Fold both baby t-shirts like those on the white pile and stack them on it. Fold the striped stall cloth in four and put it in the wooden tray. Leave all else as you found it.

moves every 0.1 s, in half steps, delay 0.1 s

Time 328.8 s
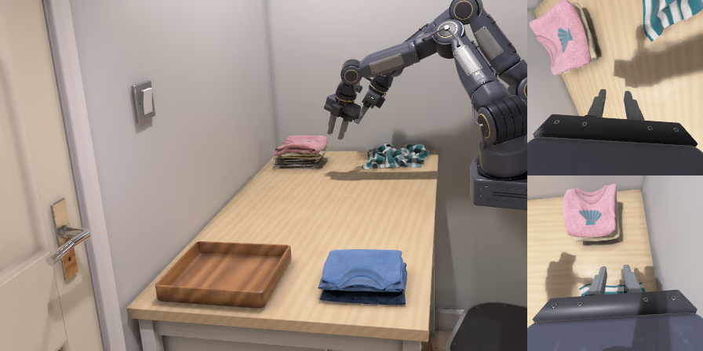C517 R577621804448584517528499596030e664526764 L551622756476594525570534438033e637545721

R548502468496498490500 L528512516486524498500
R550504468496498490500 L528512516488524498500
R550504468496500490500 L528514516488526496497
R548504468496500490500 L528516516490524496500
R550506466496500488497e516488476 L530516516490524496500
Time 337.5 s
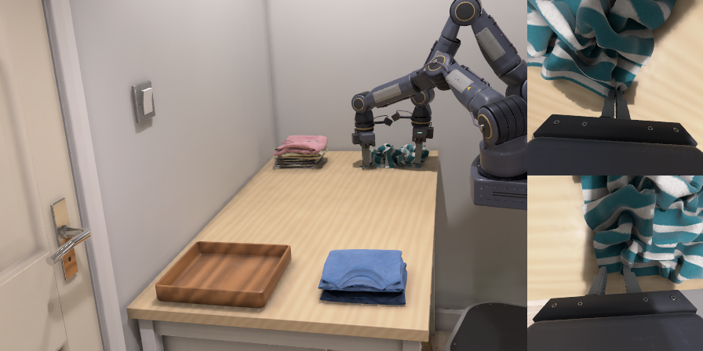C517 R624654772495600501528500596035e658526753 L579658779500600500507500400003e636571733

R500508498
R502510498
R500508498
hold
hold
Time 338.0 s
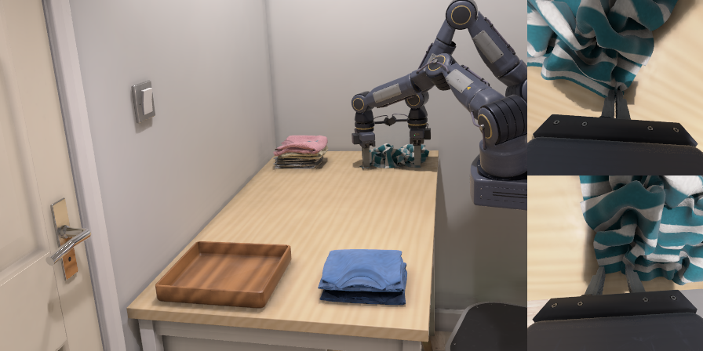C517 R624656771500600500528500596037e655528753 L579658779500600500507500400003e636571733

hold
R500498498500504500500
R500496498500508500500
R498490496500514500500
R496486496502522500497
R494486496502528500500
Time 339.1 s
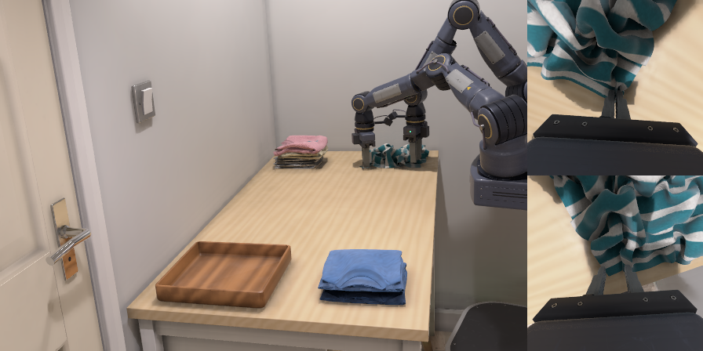C517 R622653771500600500559500580034e655528747 L579658779500600500507500400003e636571733

R500500498500504500500e508496524
R498498500500516500500
R498498498500528500500
R498498498502532500500
R498498498502534500500e496502494
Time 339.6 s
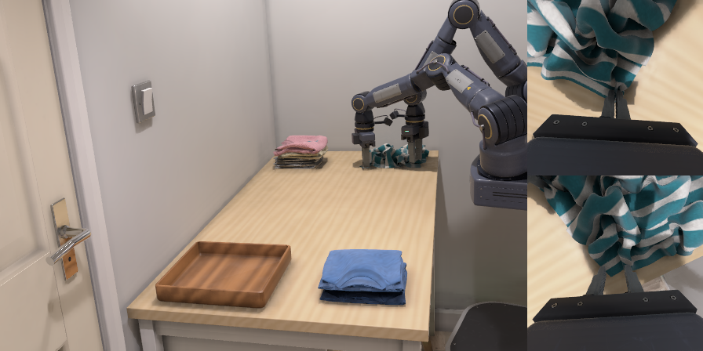C517 R621653771500600500571500571034e656527748 L579658779500600500507500400003e636571733

R498498498500534500500
R498498500500534502500e500500506
R498498498500534502500e502500510
R498498498500534500500e500500510
R498498498500534500500
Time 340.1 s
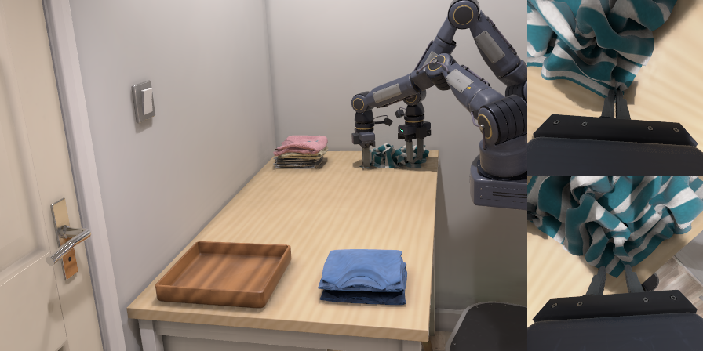C517 R621653771500600500590500544034e656527748 L579658779500600500507500400003e636571733

R498498498500534500497e500502506
R500500498500534500500
R500500500500534500500e500502508
R500498498500534500500e500500510
R498498500500534500500e500500508
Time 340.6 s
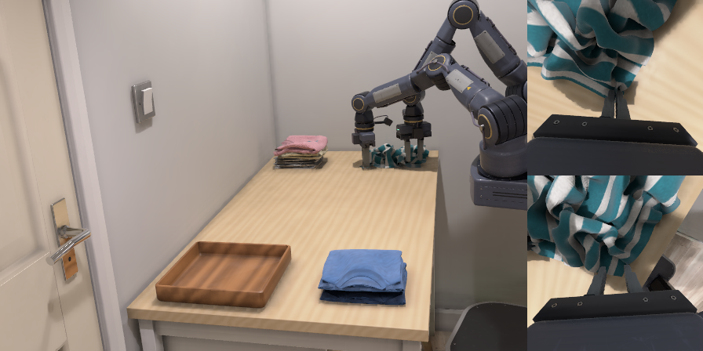C517 R620653771500600500599500513031e656527749 L579658779500600500507500400003e636571733

R498502498500534500500
R500508498500534500500e492506502
R500514498500530500500e490508508
R500518500500526500500e488512508
R500514500500518500500e490510506
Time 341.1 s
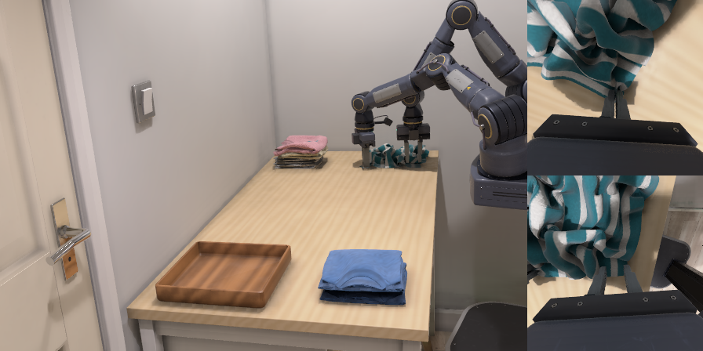C517 R620654771500600500598499481031e655528750 L579658779500600500507500400003e636571733

R500508498500510500500e494506506
hold
hold
R502498500
hold
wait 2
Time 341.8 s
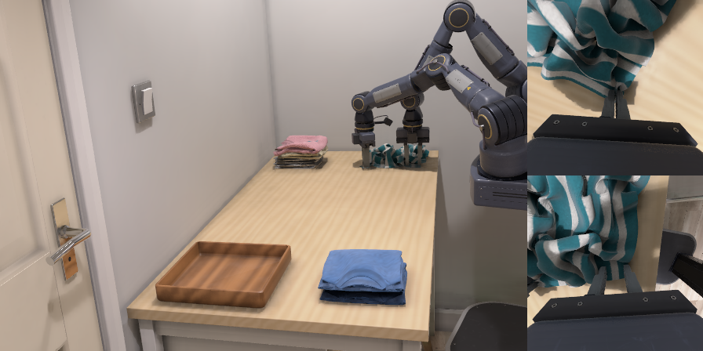C517 R620657771500600500596499472031e653530752 L579658779500600500507500400003e636571733

R500500498
R500502498
R500504498
R502504498
R502504500
R502504500
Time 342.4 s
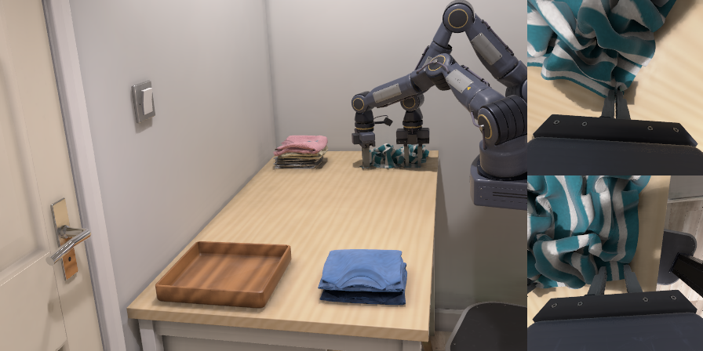C517 R619657771500600500596500473031e653530752 L579658779500600500507500400003e636571733

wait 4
R500504500500500500496
hold
R500504500502500500490
R498504500502500500490
R498502500
R498502500500500500497
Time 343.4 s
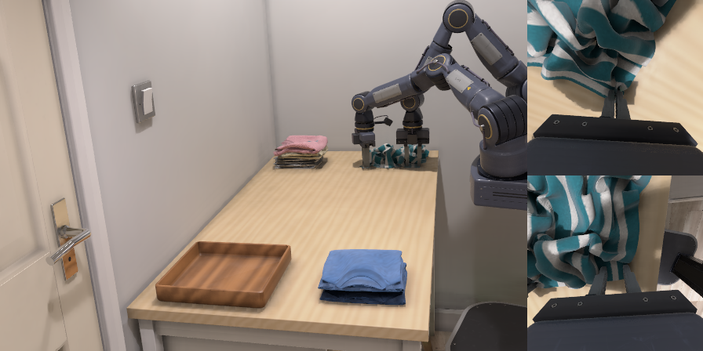C517 R619657771500600500596500473022e653531752 L579658779500600500507500400003e636571733

R498504500500500500490
R498504500500500500494
R500504500500500500494
R498502500500500500494
R498504500500500500494e496504508
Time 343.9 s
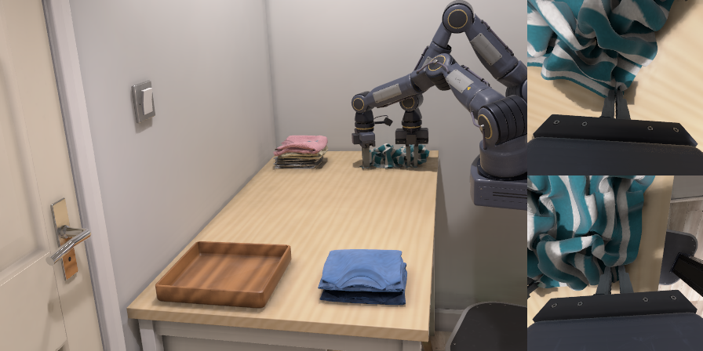C517 R619657771500600500596500473014e652531752 L579658779500600500507500400003e636571733

R498504500
hold
R500502500500500500497
R498502500
R498504500
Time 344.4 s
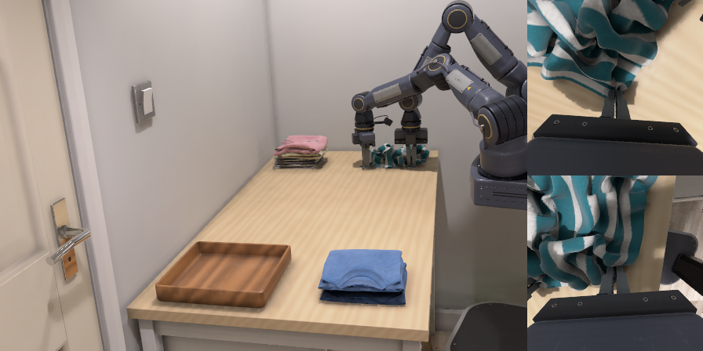C517 R618657771500600500596500473005e652531753 L579658779500600500507500400003e636571733

R498504498e496504506
hold
hold
R500502498
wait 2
R500496496 L500496496
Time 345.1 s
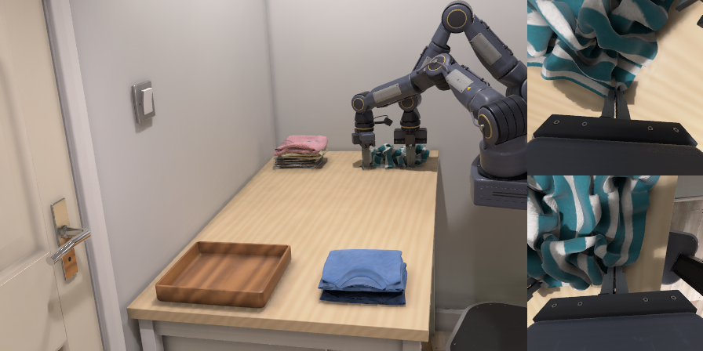C517 R617657771500600500596500473002e652531753 L579658779500600500507500400003e636571733

R498488494502498500500 L498486490500498500500
R496476490502494500500 L492474482500494500500
R496466484500490500500 L488464474502492500500
R492458480500486500500 L486458468500490500500
R490454480500486500500 L482452464500488500500
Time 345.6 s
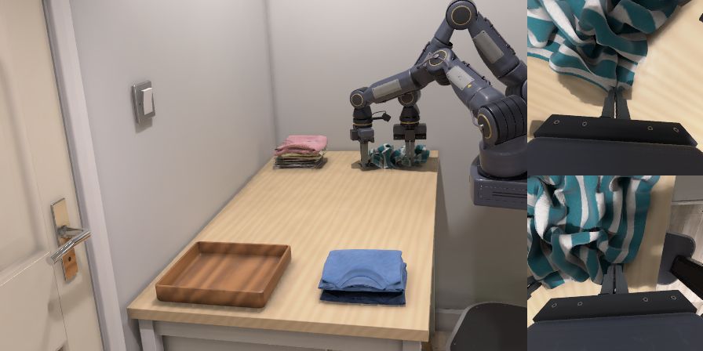C517 R616652769500600500598500478002e655528751 L577652775500600501511501401003e637567732

R488456480502484500500 L482454462500488500500
R488458480502484500500 L482456458500486500500
R486458480500482500500 L480458456500486500500
R486460482500482500500 L480460456500484500500
R484464484500482500500 L480464456500484500500
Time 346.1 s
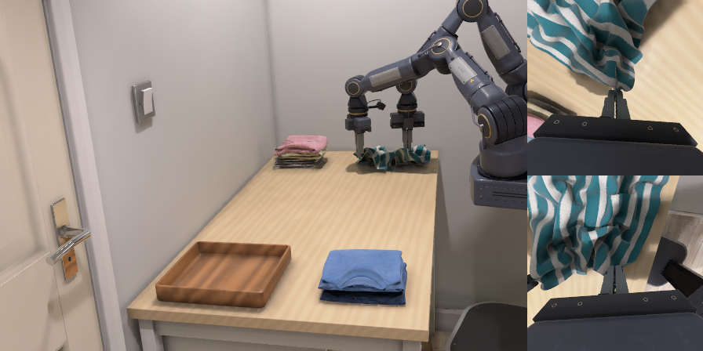C517 R613640764500600501600500493002e662523748 L571640765500600501524501403003e637558728

R480464484500480500500 L478464452500482500500
R480466486500480500500 L478466450500482502500
R478468486500480502500 L478466450500482502500
R478468486500480502500 L478466450500480502500
R478468486502478502500 L478468448500480500500
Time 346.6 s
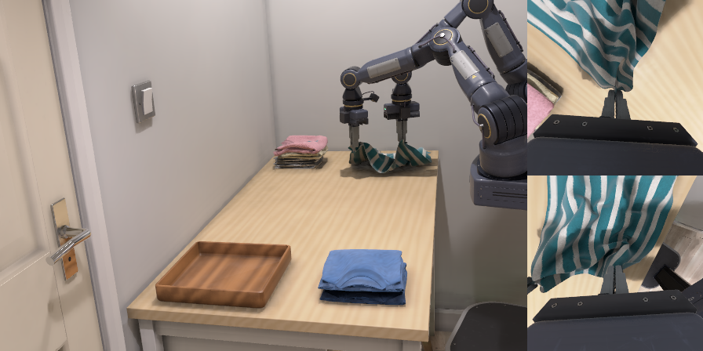C517 R607631760499600501599501512002e665521747 L565631752499600501540501408003e636551724

R476466486502478502500 L480468448500480500500
R476466486500480502500 L482466450500480502500
R478466486500478502500 L482464450500480502500
R478466486502478502500 L484464450500482502500
R480464486502478502500 L484464450500482502500
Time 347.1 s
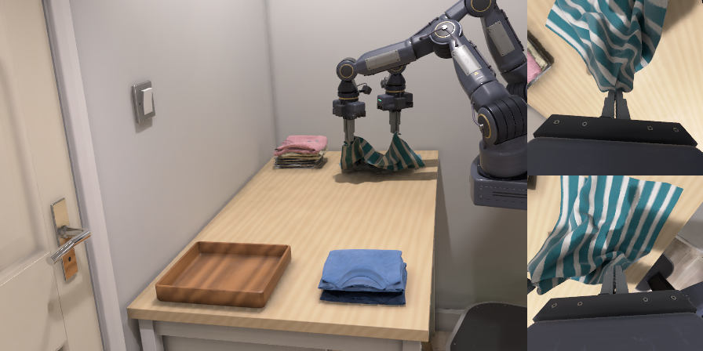C517 R600622757497600501595502532002e667520747 L559622739498600501556502417003e635545719

R482462484500478502500 L488462454500480502500
R482460484500478502500 L490460454502480502500
R482460482502478502500 L492460454502482504500
R482460480504478504500 L494460452502482504500
R482458482502478504500 L496458452502480504500
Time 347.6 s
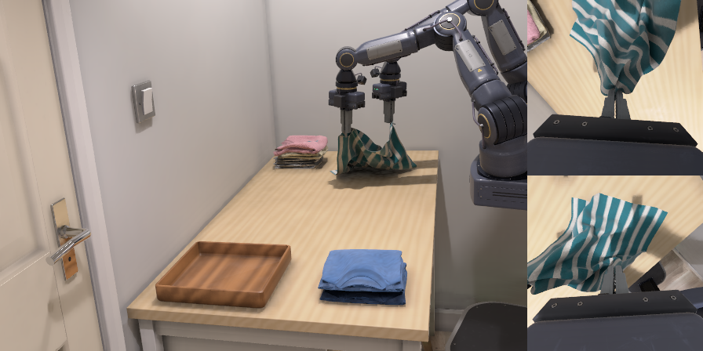C517 R595612753495600502586503551002e668519747 L556612726495600502570505429003e635539714

R484456482502476504500 L498456454502480502500
R484456482504476504500 L500456454502482504500
R484456482504476504500 L502456454502482504500
R484454480502476504500 L504454454502482504500
R484456482502478504500 L504454456502482504500
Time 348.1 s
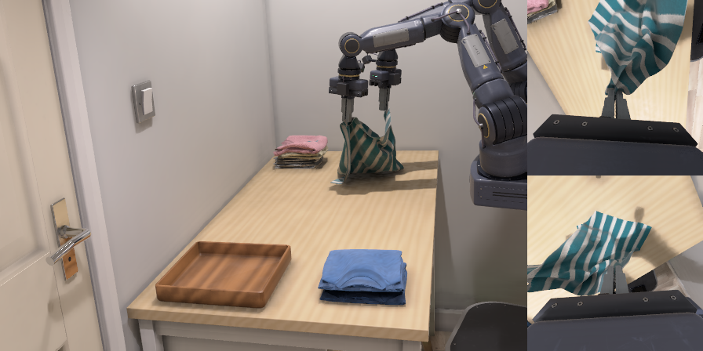C517 R590600748491600503572505569002e670519747 L555600713491600504582509443003e638532709

R484454482504478504500 L504454456502482504500
R486454482504476504500 L506454458502484504500
R486456482504478504500 L508454460502486504500
R486454484504478504500 L510454460504486504500
R488454484504478504500 L512456462504486504500
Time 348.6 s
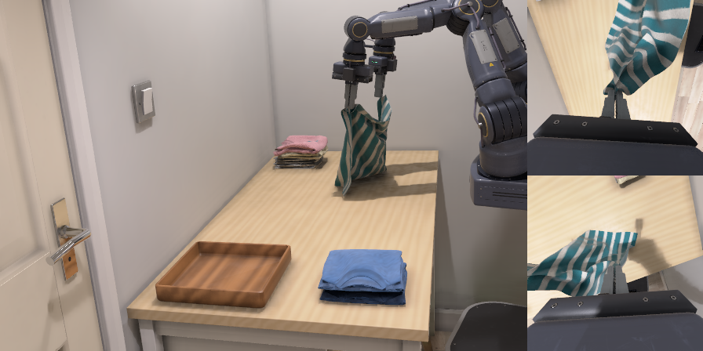C517 R585588743486599504556504583002e671518746 L557587702486599504589514456003e643527704

R488454484504478504500 L516454462502486504500
R488454484506480504500 L520454464502488504500
R488454484506480504500 L522452464504488504500
R490454486504480504500 L524454464502490504500
R492458488504482504500 L524460470502492502500
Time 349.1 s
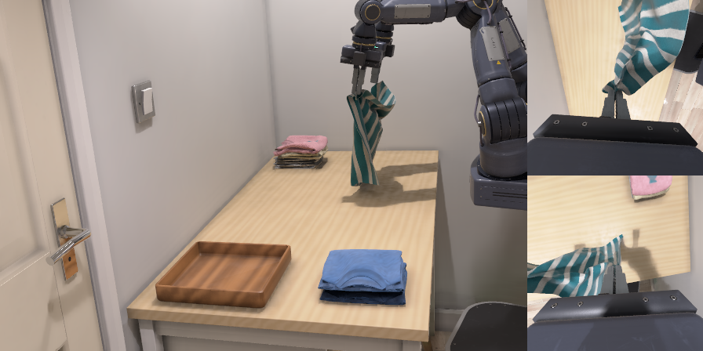C517 R581575739482598505538502593002e670519745 L561575692482598506593519468003e649523698

R494466490504486502500 L520466476502492502500
R496476492502490502500 L514476482
R498486496502494502500 L510484490500498500500
R500492500 L506492496500498500500
L504496498
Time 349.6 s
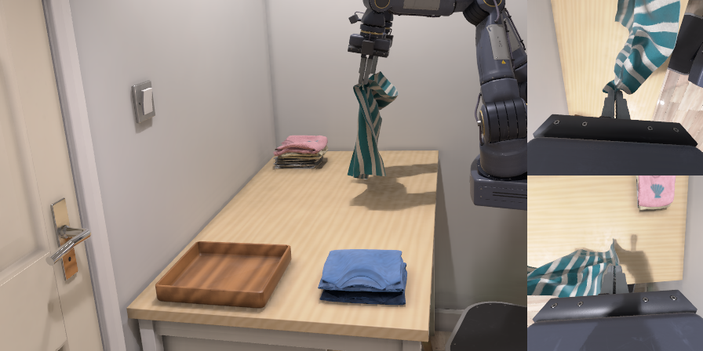C517 R579568737479598506528500596002e669519744 L565568687480598506594521472003e653521695

hold
hold
hold
hold
R504498500 L504500500
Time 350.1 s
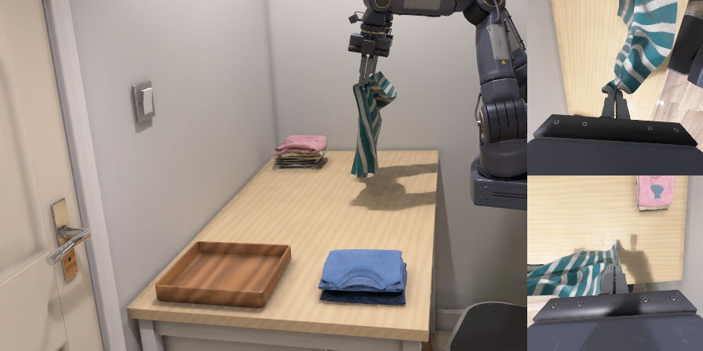C517 R579568737479598506528500596002e669519744 L565568687480598506594521473003e653521695

L504500502
hold
hold
hold
R504500500
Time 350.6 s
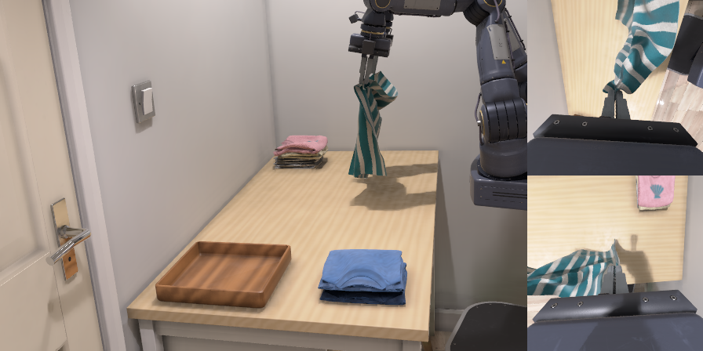C517 R579568737479598506528500596002e669519744 L565568687480598506594521473003e653521696

hold
R502498500
hold
hold
hold
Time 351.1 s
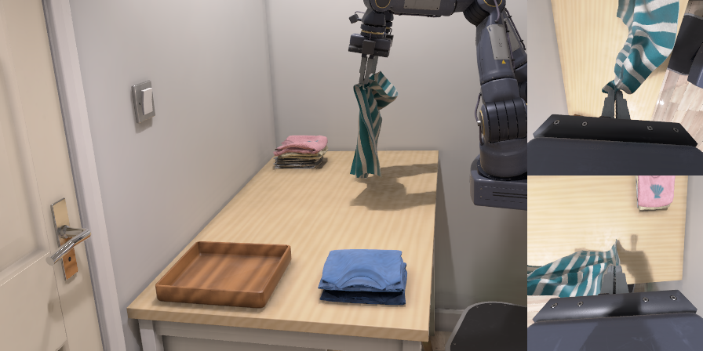C517 R580568737479598506528500596002e669519744 L565568687480598506594521472003e653521696

hold
hold
hold
hold
hold
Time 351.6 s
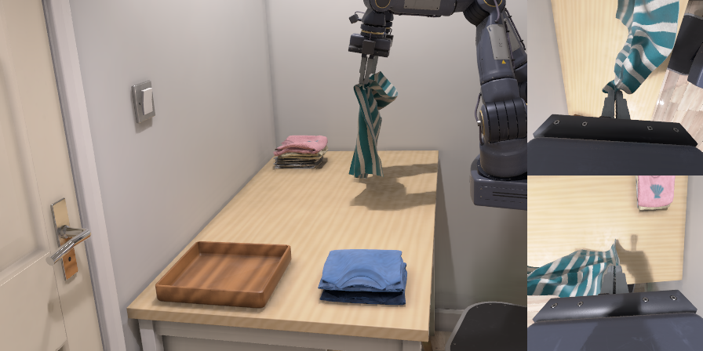C517 R580568737479598506528500596002e669519744 L565568687480598506594521472003e653521696

hold
hold
hold
hold
R500496502 L498496498502500502500
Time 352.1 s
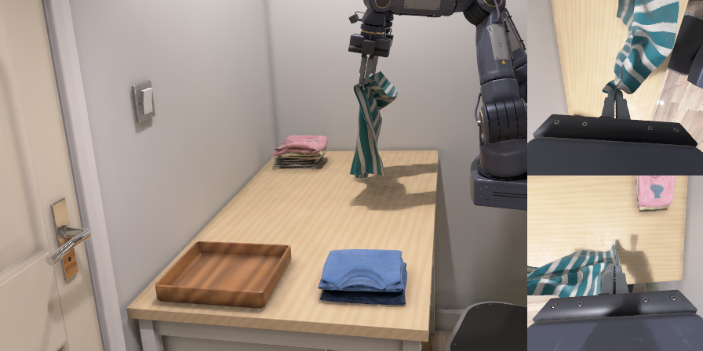C517 R580568737479598506528500596002e669519744 L565568687480598506594521472003e653521696

R494494506500498502500 L492492498502500504500
R484490510502498506500 L482488498502500508500
R476486514502500510500 L472486498502500510500
R470482518504500512500 L464482496504498512500
R466482520504500512500 L458482496504498514500
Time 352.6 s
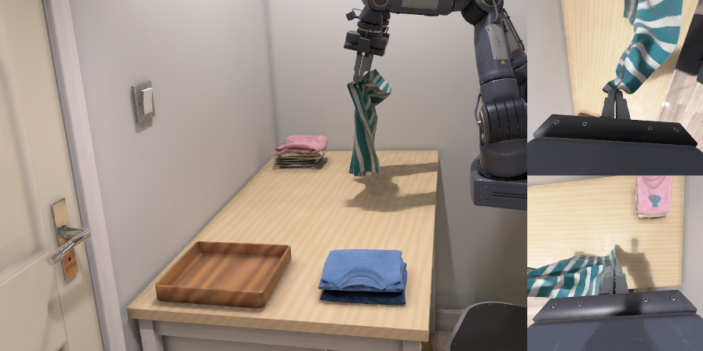C517 R575566740475596507528500596002e667520744 L560565686475596508593526473003e652521695

R462482520504500514500 L454482498504500516500
R462484520504500516500 L456486500504500514500e480496488
R464488518504500514500 L458488500504500514500
R462492516504498514500 L456490500504500516500
R460496516504498516500 L456494500504500516500
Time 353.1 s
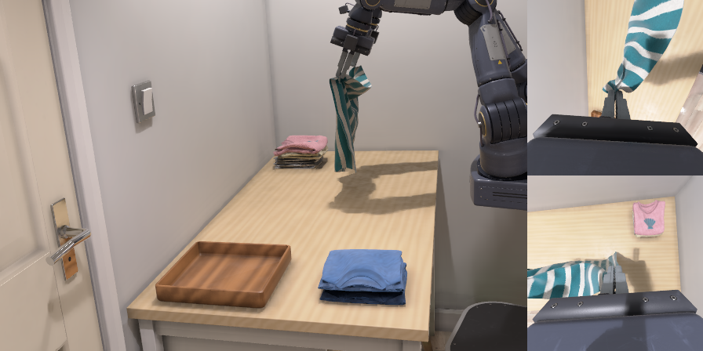C517 R564562745463592511528500596002e664522744 L547562686462592511588539475003e646520692

R460498518504500516500 L456498502506500516500
R460498516504500514500 L456498502506500516500
R458498516504500514500 L454498502504500516500
R458498516504500516500 L456498504504500516500
R458498516506500516500 L456498504504500516500
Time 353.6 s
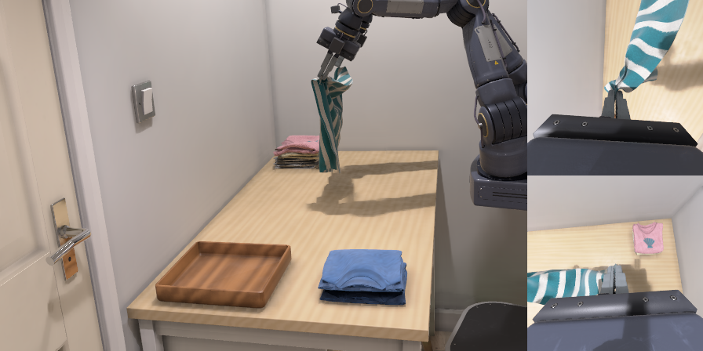C517 R552562750451586514527500596002e659525745 L534562687450585515582552476003e641520692

R464498514506500514500 L460496506504500514500
R468498510504500512500 L466496504504500512500
R478498506502500510500 L478498504502500510500
R488498504 L488498502502500506500
R498498502500500504500 L496498502
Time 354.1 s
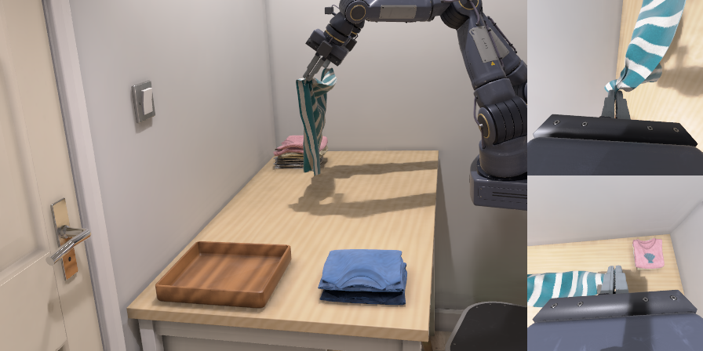C517 R543562753442579517527500596002e655528744 L524562688441579518576561478003e636521692

hold
L504498500500500502500
hold
hold
hold
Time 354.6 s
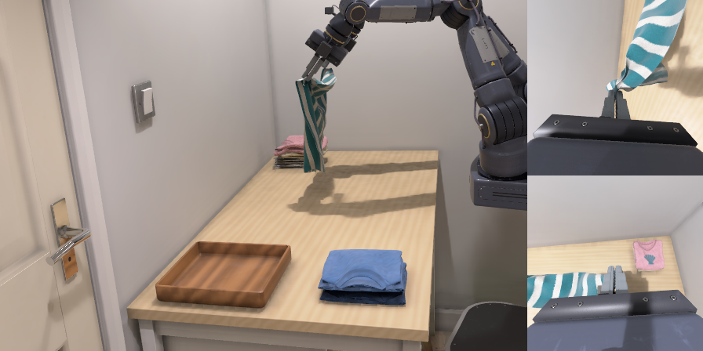C517 R543562753441579517527500596002e655528745 L524562688440578518575562478003e636521692

hold
hold
hold
hold
hold
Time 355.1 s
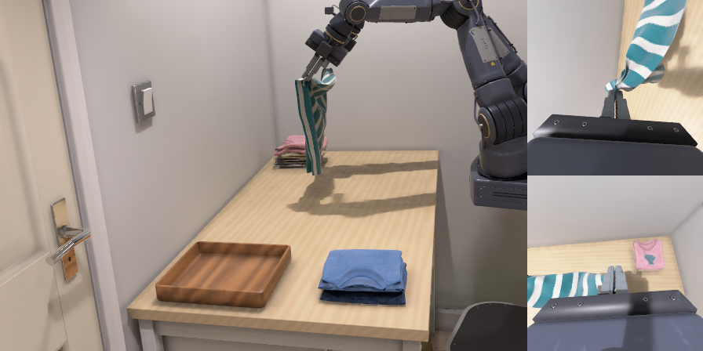C517 R543562753441579517528500596002e655528745 L524562688441578518575562478003e636521692

hold
hold
hold
hold
hold
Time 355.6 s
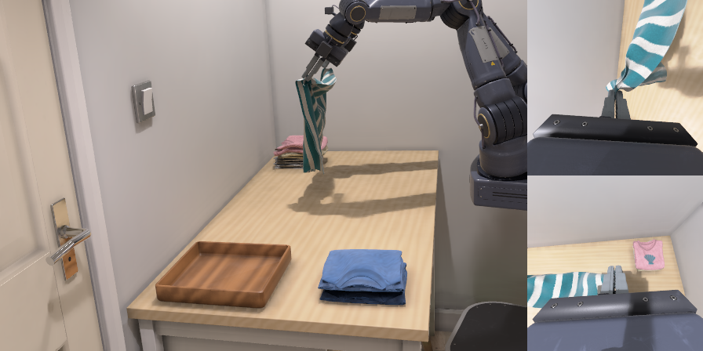C517 R543562753441579517527500596002e655528745 L524562688441578518575562478003e636521692

hold
hold
hold
hold
hold
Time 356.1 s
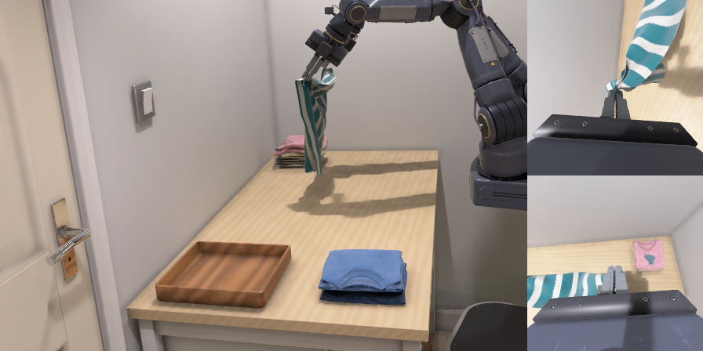C517 R543562753441579517528500596002e655528745 L524562688441578518575562478003e636521692

hold
hold
hold
hold
hold
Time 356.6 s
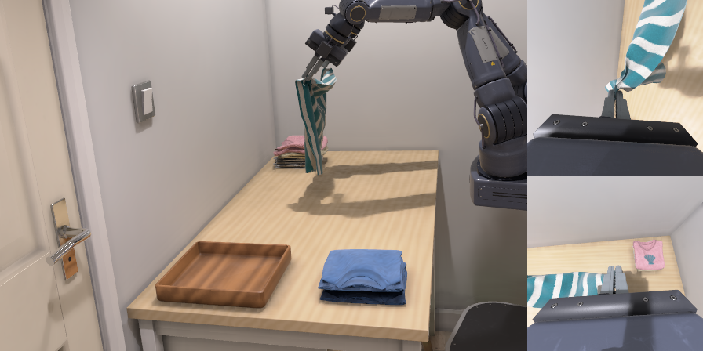C517 R543562753441579517528500596002e655528745 L524562688441578518575562478003e636521692

hold
hold
hold
hold
hold
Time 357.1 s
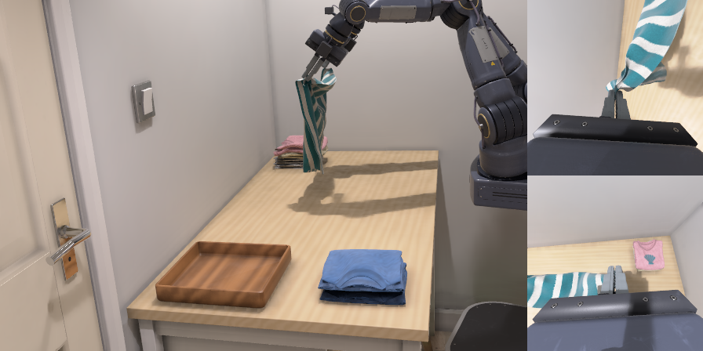C517 R543562753441579517527500596002e655528745 L524562688441578518575562478003e636521692

hold
hold
R502498502 L502498498
L500498498
R502500504 L500500496
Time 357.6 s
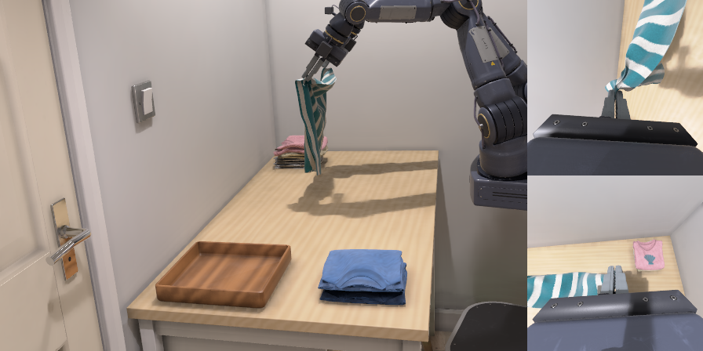C517 R543562753441579517528500596002e655528745 L524562688441578518575562478003e636521692

R502502506 L498500492
R502502506 L496500490500498500500
R502500506 L496500490
R502500508 L498502490
R500500508 L498500490500500500500
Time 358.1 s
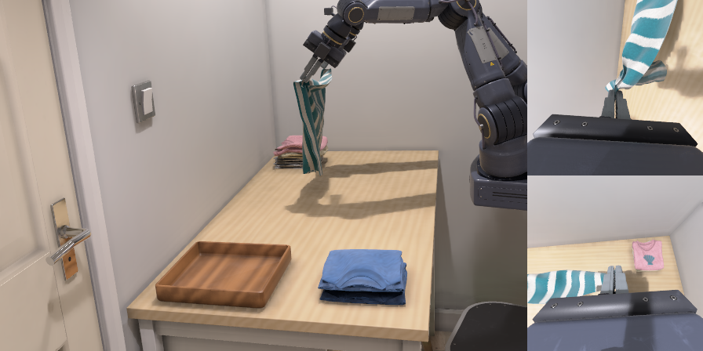C517 R542562755441579517528500596002e655528745 L522562686441579517576562479003e634522691

R500500506 L498500492
L498500496
R504500502 L500498498
hold
L504498500
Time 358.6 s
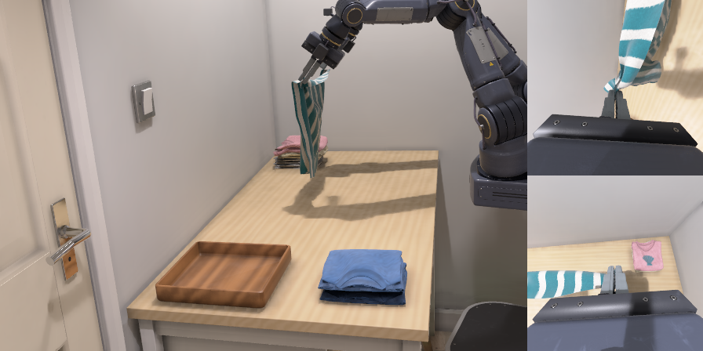C517 R542563756441579517527500596002e655528746 L521563684441579517576562479003e633522690

hold
hold
hold
hold
hold
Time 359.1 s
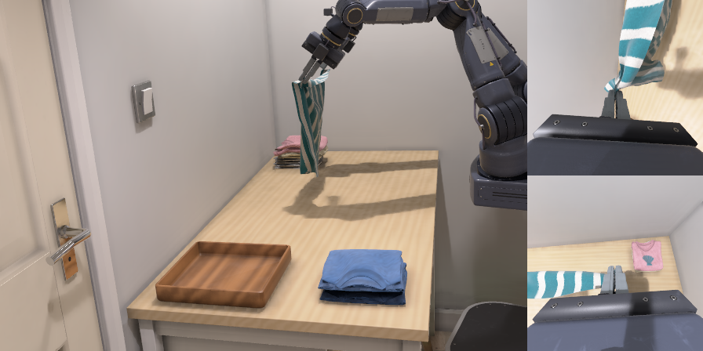C517 R542563756441579517528500596002e655528746 L521563684441579517576562479003e633522690

hold
hold
hold
hold
hold
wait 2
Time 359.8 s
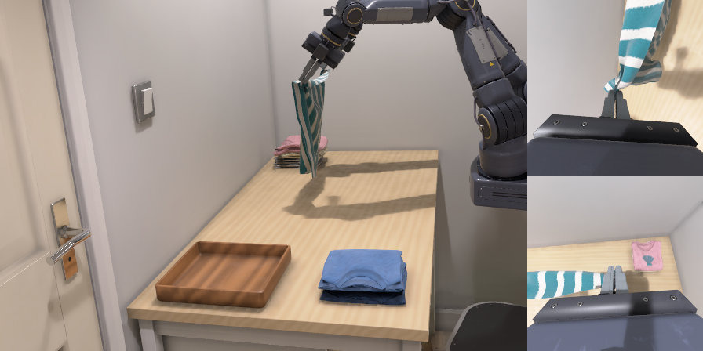C517 R542563756441579517528500596002e655528746 L521563684441579517576562479003e633522690

hold
hold
hold
hold
hold
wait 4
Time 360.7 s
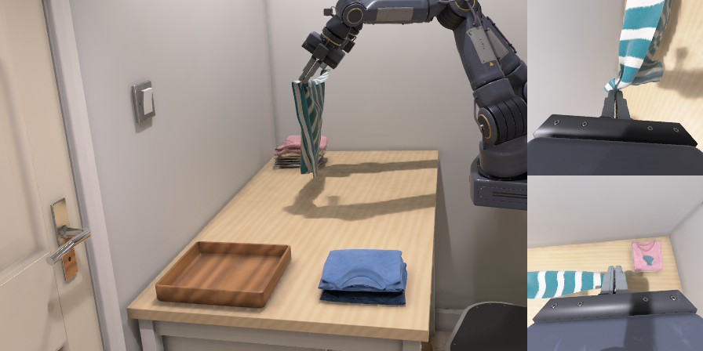C517 R542563756441579517528500596002e655528746 L521563684441579517576562479003e633522690

hold
hold
hold
R508498498500500498500 L508498498500498498500
R516498496 L516500496502496496500
R530496492498500496500 L528500492504494496500
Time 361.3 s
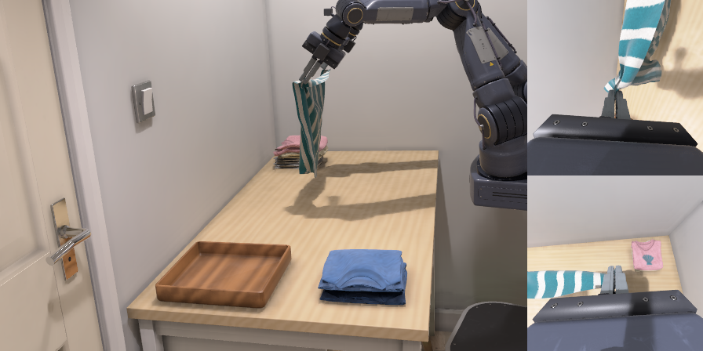C517 R543563756442579517528500596002e655528746 L522563684442579517577561480003e633522690

R542494490498500494500 L540502488506490494500
R552494488498500492500 L552502486506488490500
R558494486498500492500 L558504484506486488500e534494502
R560494484498500492500 L560506482506486488500e534494502
R562494484498502490500 L562508482506484486500e534496504
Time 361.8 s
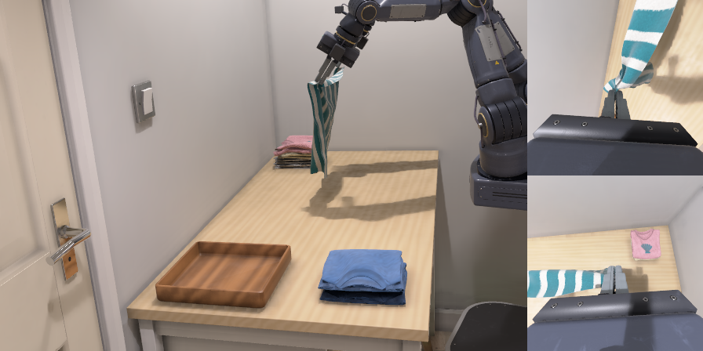C517 R555562752446583515528500596002e663522746 L534564680446583516583555491003e641520691

R562496484498502488500 L562506482506484486500e532500508
R562498484496500490500 L560506484506486486500e530502508
R562498484496500490500 L560508484504488488500
R560496484496500490500 L560508482504488488500
R562498484498500488500 L562508482504486488500
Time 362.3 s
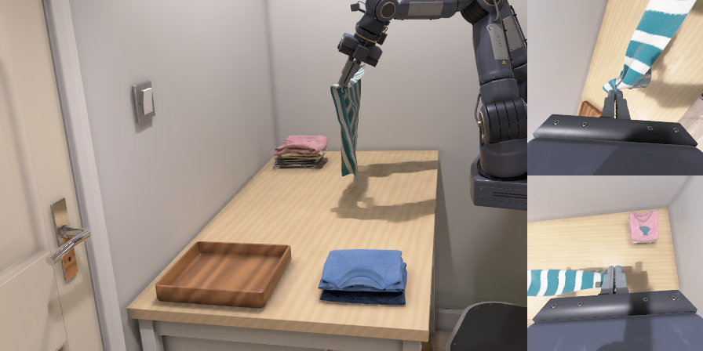C517 R571561748454588513528500596002e675517747 L550566676454588513589545505003e650520692

R562500482498498488500 L562508482502486486500
R560500482496500488500 L560508484502488486500
R562498484496500488500 L560508482502488488500
R562498482498500490500 L560508482502490488500e528504506
R560500484498500490500 L560508482500490486500e526504504
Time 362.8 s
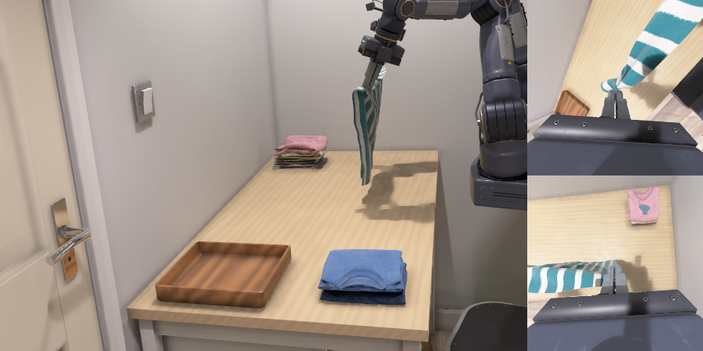C517 R588561743464593511528500596002e685514749 L566569671463592510592535517003e659522696

R560500482496500488500 L562510482500488486500
R558500484496500488500 L558510484500490488500
R554500486496500488500 L552508484500492488500
R544500488498500490500 L544506486500492490500
R532500490 L532506490500494494500
